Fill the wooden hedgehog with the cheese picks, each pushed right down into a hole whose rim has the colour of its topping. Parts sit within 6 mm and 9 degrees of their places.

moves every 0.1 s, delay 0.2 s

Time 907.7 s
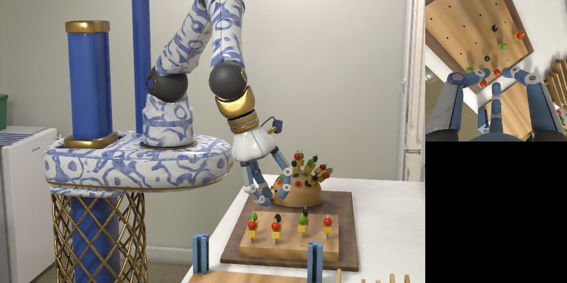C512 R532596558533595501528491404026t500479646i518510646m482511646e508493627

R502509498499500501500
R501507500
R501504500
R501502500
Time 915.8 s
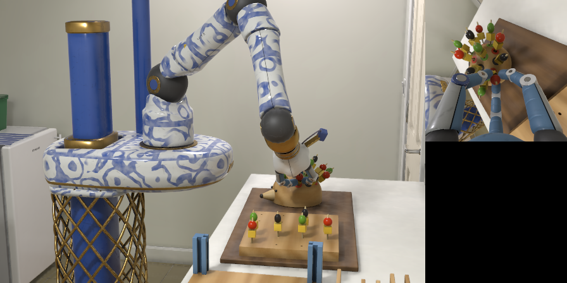C512 R556603627529565570499574433013t500484646i512507646m487508646e523500633

R500502503
R500501502i498498499
R501501502
Rm505494498
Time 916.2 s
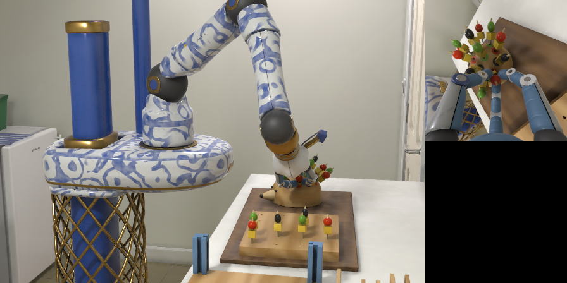C512 R556604628530565570499574433013t500484646i511507646m487508646e524500633

hold
R500500500
hold
hold
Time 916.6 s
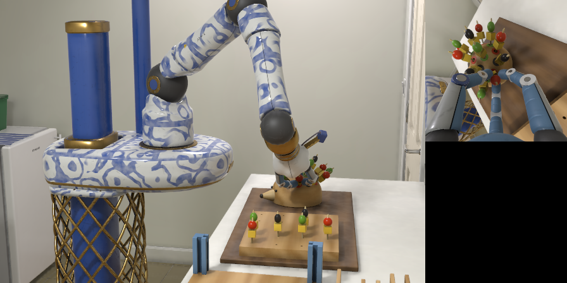C512 R556605628529565570499574433013t500484646i512506646m487508646e524500633

hold
hold
hold
hold
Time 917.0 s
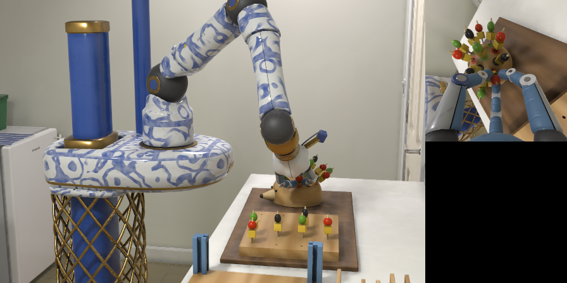C512 R556605627529565570499574433013t500484646i512506646m487508647e524500633

hold
hold
hold
hold
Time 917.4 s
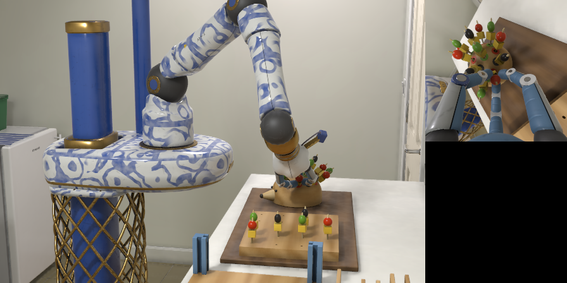C512 R556604627529565570499574433013t500484646i512506646m487508647e524500633

hold
hold
hold
hold
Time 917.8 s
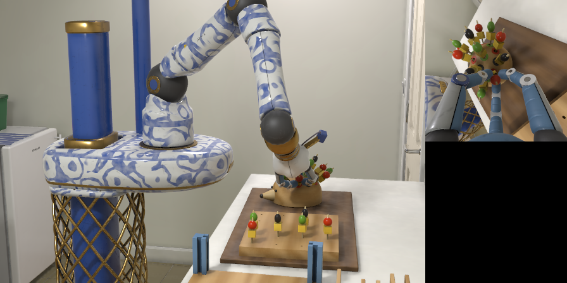C512 R556604628529565570499574433013t500484646i512506646m487508647e524500633

hold
hold
hold
hold
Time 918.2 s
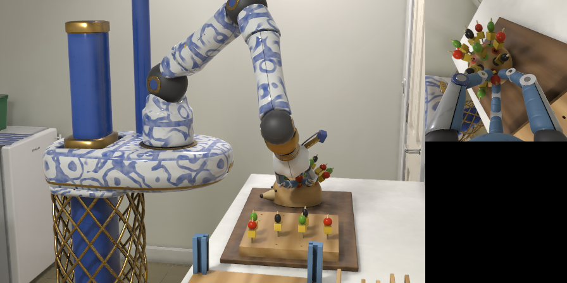C512 R556604628529565570499574433013t500484646i512506646m487508647e524500633

hold
hold
hold
hold
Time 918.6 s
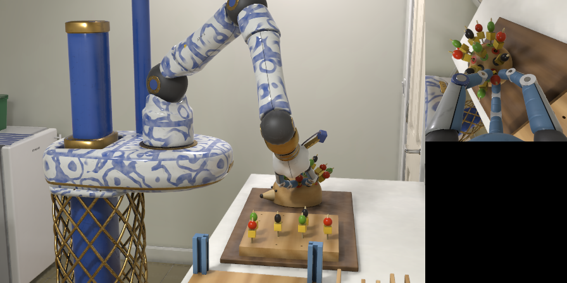C512 R556604628529565570499574433013t500484646i512506646m487508647e524500633

hold
hold
hold
hold
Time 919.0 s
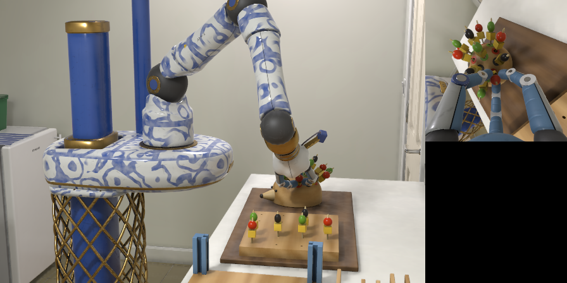C512 R556604628529565570499574433013t500484646i512506646m487508647e524500633

hold
hold
hold
hold
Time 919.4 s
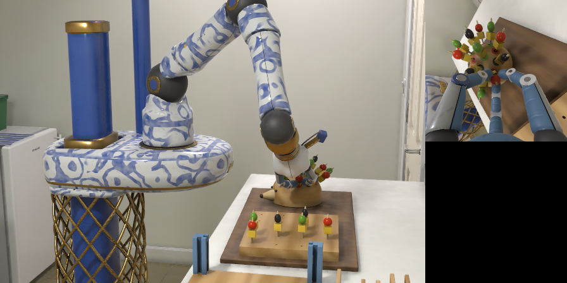C512 R556604628529565570499574433013t500484646i512506646m487508647e524500633

hold
hold
hold
hold
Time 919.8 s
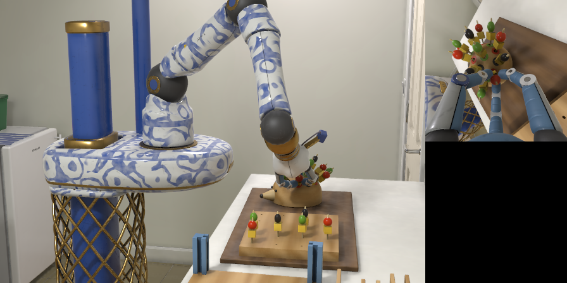C512 R556604628529565570499574433013t500484646i512506646m487508647e524500633

hold
hold
hold
hold
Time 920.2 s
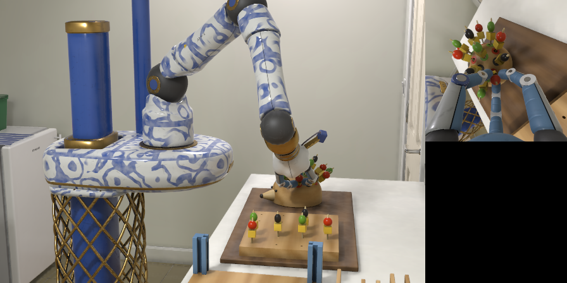C512 R556604628529565570499574433013t500484646i512506646m487508647e524500633

hold
hold
hold
hold
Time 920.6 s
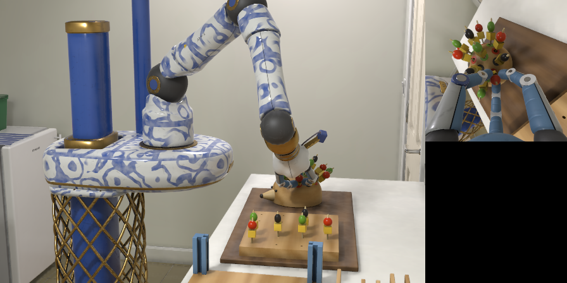C512 R556604628529565570499574433013t500484646i512506646m487508647e524500633

Rt500504498m504495497
Rt500502499i499499499m502498499
Rt500499500i501500500m499500500
Rt500499500i501501500m499501500
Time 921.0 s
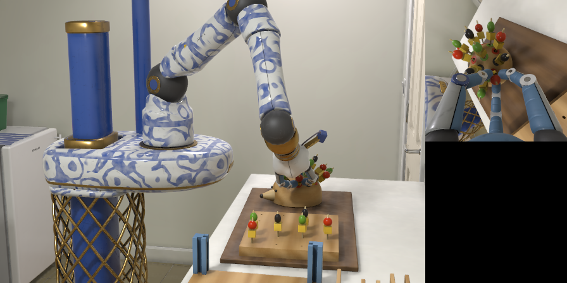C512 R556604628529565570499574433013t500484646i512506646m487508647e524500633

Rt500498500i502501500m498501500
Rt500498500i503502500m498501500
Rt500496500i503502500m497502500
Rt500497500m497501500
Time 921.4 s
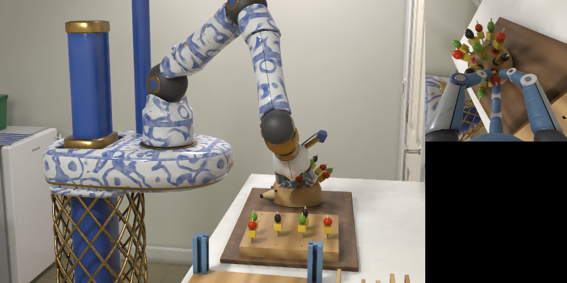C512 R556605628529565570499574433017t500482646i513507646m485509646e524500633

Rt500499500i503502500
hold
R500499500
R499496497
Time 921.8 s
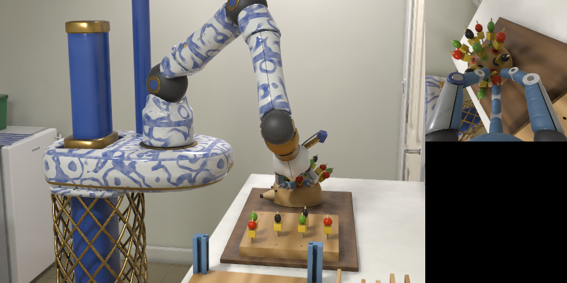C512 R556605628529565570499574433023t500479646i516509646m483510646e524500633

R497492492
R494489486497500499500t500499500
R493486481494501499500
R494485476490502498500
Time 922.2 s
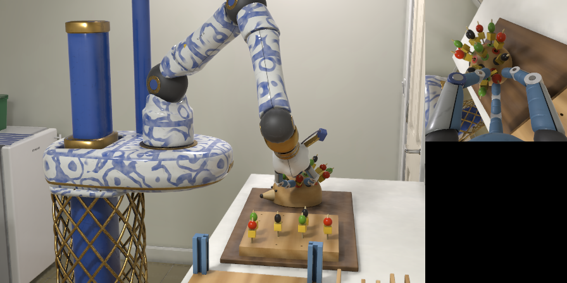C512 R555603626529565570499574433025t500480646i518510646m482510647e523499633

R495487473485502497500
R496490471483502498500i501500500
R497491471482502498500
R497493471481502499500
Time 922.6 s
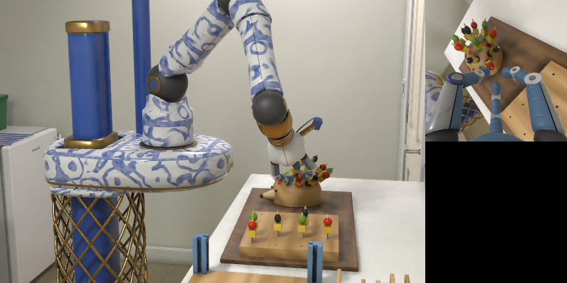C512 R553597616533574559499563422025t500479646i518510646m482510647e518493636

R497494472481501499500
R498495472481501500500
R498496472480501500500
R498497471480501501500
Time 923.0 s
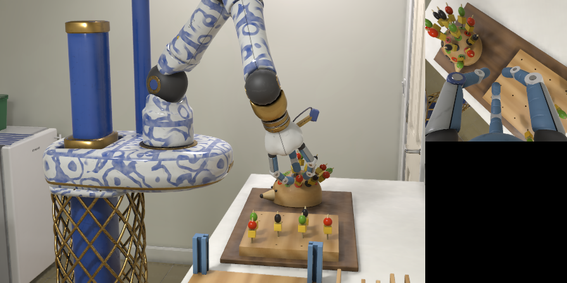C512 R551594602536586536498539408026t500479646i518510646m482510647e514487640

R498499470481502502500
R500502469482501503500
R500505470483501503500
R501508477487501503500e510505503
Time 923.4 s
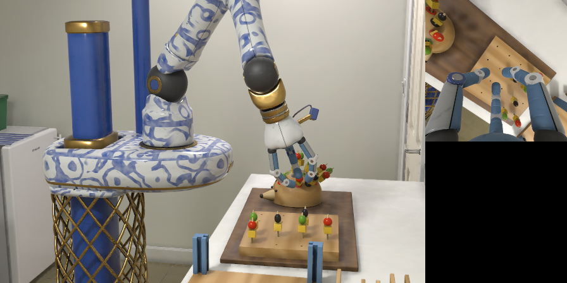C512 R550593589535593509496511401026t500479646i518510646m482510647e513483645

R501511485491500503500
R502510492495500502500
R501509497498500501500
R500506499499500501500
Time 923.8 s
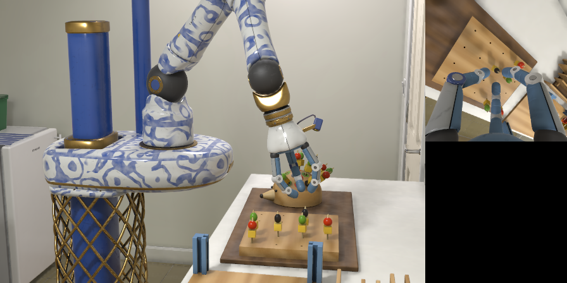C512 R551597577530595490496491400026t500479646i518510646m482510647e517486645

R500504500
R501502500
R500501500
hold
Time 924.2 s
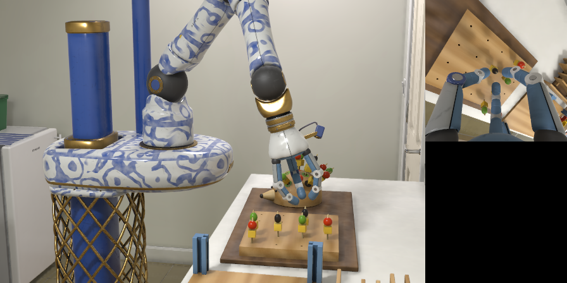C512 R551599577529595489496490401026t500479646i518510646m482510647e518487645

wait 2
R501500500
R502500500 B498500500
R503500500 B497500500
R504499499 B496500500
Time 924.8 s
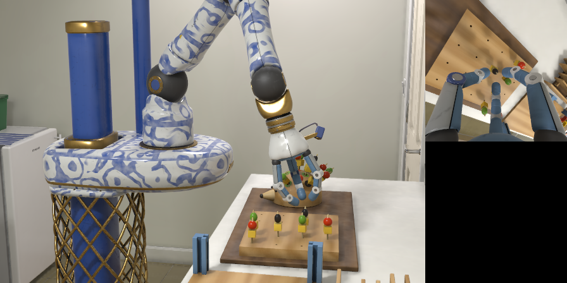C512 R551600577529595489496490401026t500479646i518510646m482510647e518487645

R505499498 B495500500
R506500499 B493500500
R507500499 B492500500
R508500498 B491500500
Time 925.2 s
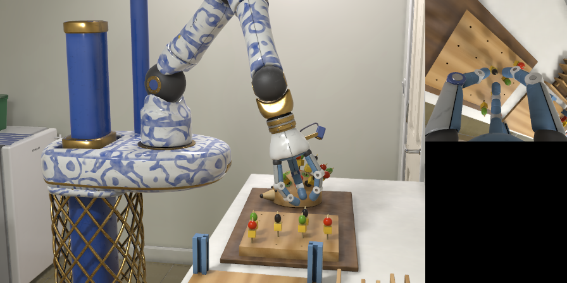C512 R551600577529595489496490401026t500479646i518510646m482510647e517488645

R509500498 B491500500
R510499498 B490500500
R512499497 B488500500
R512500497 B487500500
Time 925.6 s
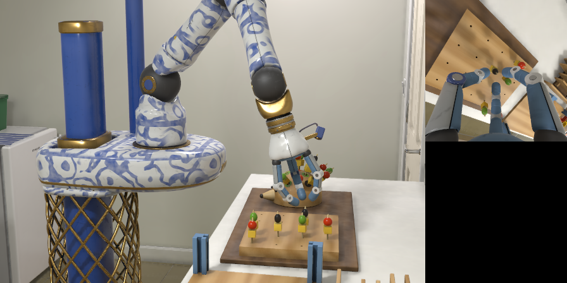C512 R551600577529595489496490401026t500479646i518510646m482510647e515490646

R512500497 B487500499
R513500497 B487500499
R514499497 B486500500
R514499497 B484500500
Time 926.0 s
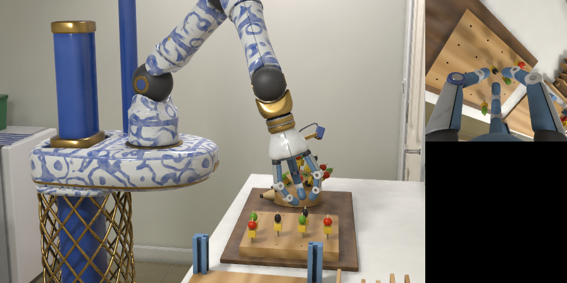C512 R551600577528595489496490401026t500479646i518510646m482510647e512492647

R514500497 B484500500
R516500496 B484500500
R516500496 B484500500
R516500496 B483500500
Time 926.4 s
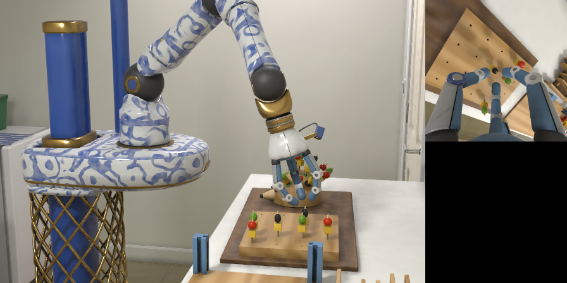C512 R550600577528595489496490401026t500479646i518510646m482510647e509494648

R515499497 B483500500
R516499497 B483500500
R516500496 B484500500
R516500496 B484500500
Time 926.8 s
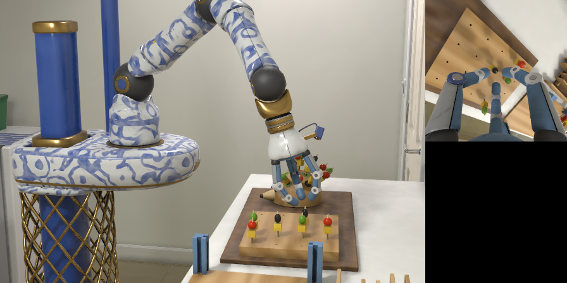C512 R550600577528595489496490401026t500479646i518510646m482510647e504499649

R516500497 B483500500
R515500497 B484500500
R515499497 B484500500
R515500496 B485500500
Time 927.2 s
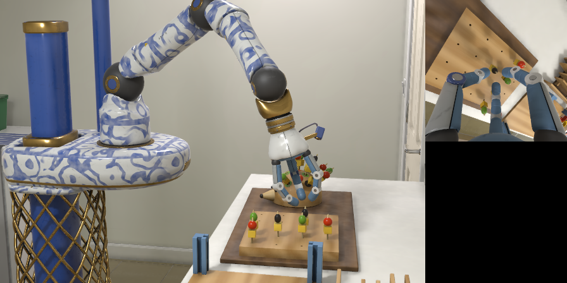C512 R550600577528595489496490401026t500479646i518510646m482510647e500503649

R514499496499501499500 B485500499
R513500497 B486500499
R513499498 B487500500
R512500497 B488500500
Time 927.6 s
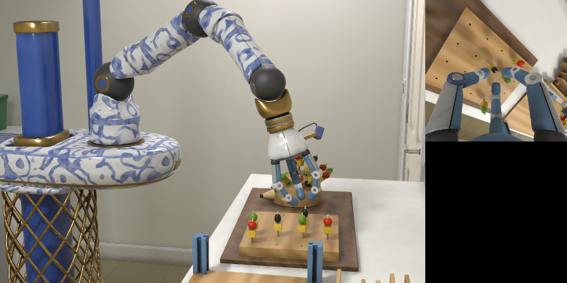C512 R550600576529595488495489401026t500479646i518510646m482510647e496507650

R511500497 B488500500
R509500497 B489500500
R509500498 B490500500
R509499498 B491500500
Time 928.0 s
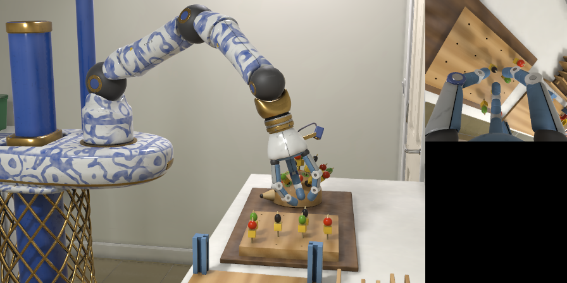C512 R550600577529595488495489401026t500479646i518510646m482510647e492511650

R508499498 B492500500
R506500498 B493500500
R505500499 B495500500
R504500499 B496500500
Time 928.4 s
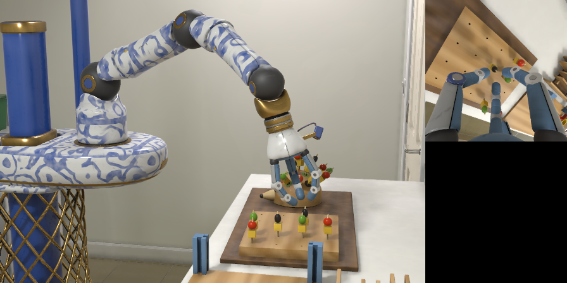C512 R550600577529595488495489401026t500479646i518510646m482510647e490514649

R503500499 B497500500
hold
hold
hold
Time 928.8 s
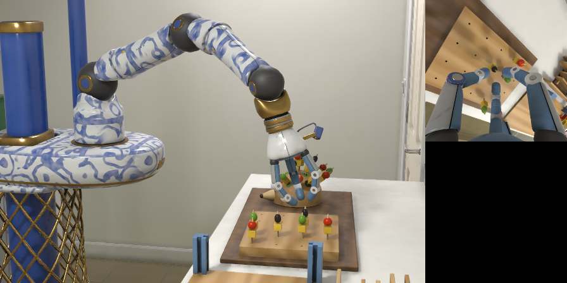C512 R550600577529595488495489401026t500479646i518510646m482510647e489515649

R501503501t500498500i502502500m498502500
R502507501
R504514500500499500500m498501500
R504518499
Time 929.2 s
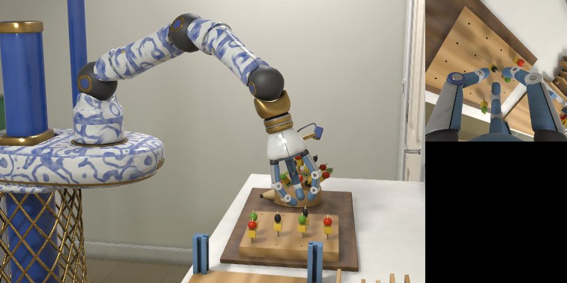C512 R550601577529595488495489401028t500478646i519511646m481511647e489516649

R503517499
R502512500
R501507500
R500503499500500500500
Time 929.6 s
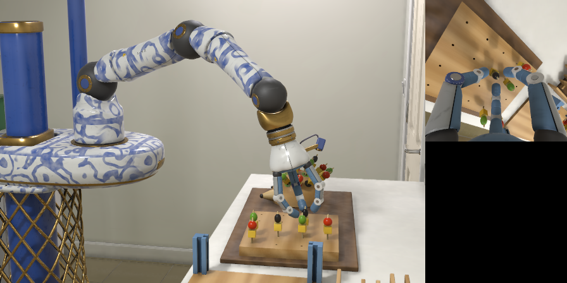C512 R552608576529595489496489401030t500477646i520512646m480511647e490521648

hold
hold
R500500500
hold
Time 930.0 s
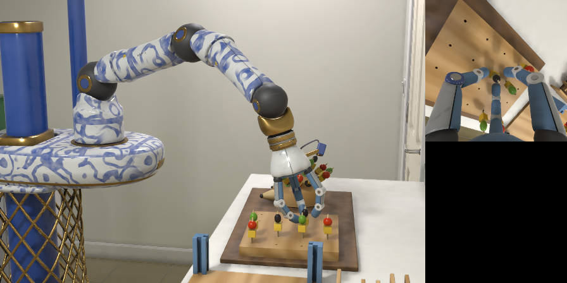C512 R552609576529595489496489401030t500477646i520512646m480511647e490521647

Rt500502500i498499500m502499500
Rt500504500i496498500m504498500
hold
Rt500504500i496498500m504498500
Rt500504500i496498500m504497500
Rt500504500i496498500m504497500
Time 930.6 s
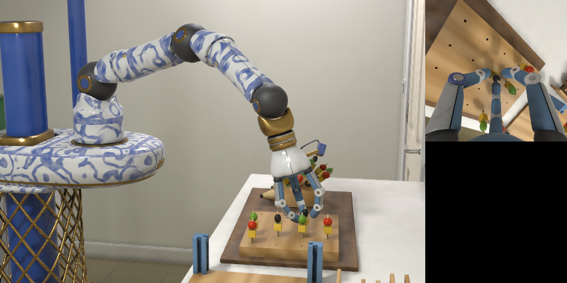C512 R552609576529595489496489401022t500481646i517510646m484509647e490521647

Rt500504500i496497500m505497500
Rt500504500i496497500m505497500
Rt500499500i496497500m500500499
Rt500502499i497498498m504498497
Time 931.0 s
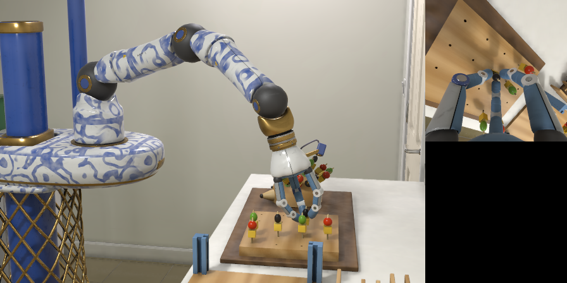C512 R552609576529595489496489401014t500485647i513508647m487507648e490521647

Rt500505497i493496496m508495495
Rt500505498i497499497m506497497
R500499500i497499498m505497498
R500495500
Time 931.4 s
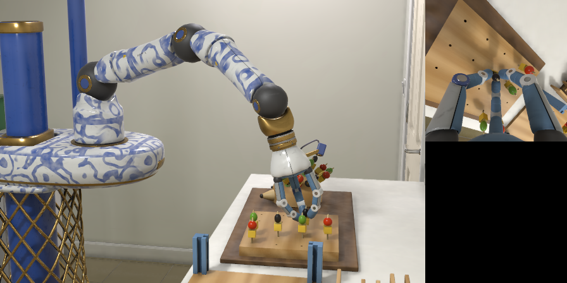C512 R552609576529595489496489401012t500485646i512507646m488507646e490521647

R500489500t500503499i496498498
R500483500
R500480500
R500483500
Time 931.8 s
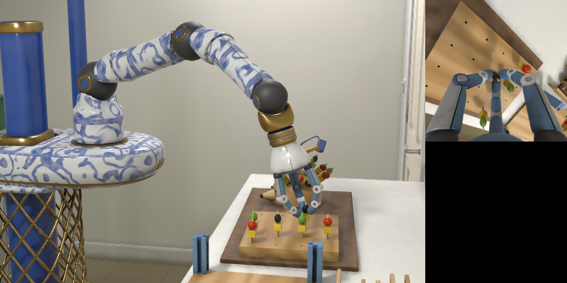C512 R552605576529595489496489401013t500485646i512507646m488507646e490519648

R500489500
R500494500
hold
R500500500
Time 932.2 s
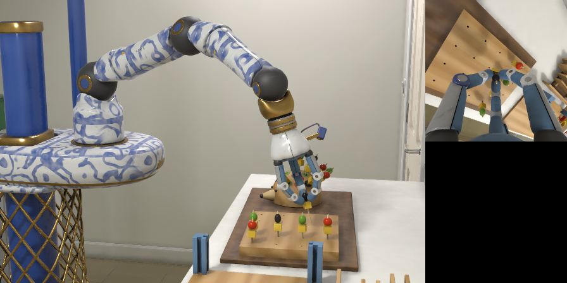C512 R552600576529595489496489401010t500485646i511507646m490506646e489517648

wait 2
R500496500
R499492501
R497489503499500501500
R495487507
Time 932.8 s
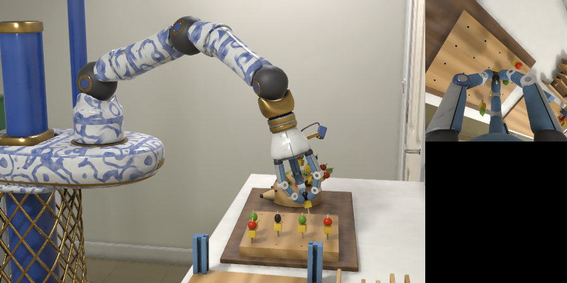C512 R552599576529595489496489401010t500485646i511507646m490506646e489516649

R491484515500500503500i498498499
R486482523500500505500
R483483532500500506500
R481484540499499506500t500504498i497497499m504498498
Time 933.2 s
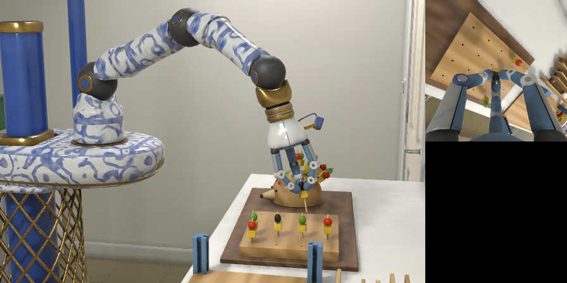C512 R549594580527596488496488401010t500485646i511507646m490506646e488511653

R482486545498498506500t500505498i496497498m504497498e494470543
R484488547497497505500m505497498
R487490548496496504500i496497498
R488491548495496502500
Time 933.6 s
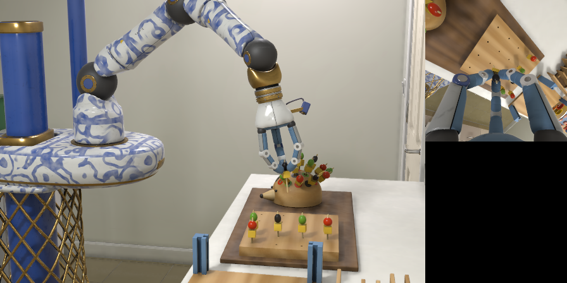C512 R542587596520597486499486401010t500486646i512507646m490505646e486497668

R491493550495495500500
R495494551495493499500
R498496550495491498500
R501497550495490497500t500504498i497497499m503498498
